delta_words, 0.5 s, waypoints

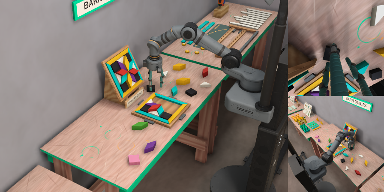R 64 1346 2143, 0 100 0, 48 0 88, 74. Base. Camera 1377, 0 55 83, 100 0 0

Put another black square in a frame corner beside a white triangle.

R up 1 away 1 tipaway 0 close 17
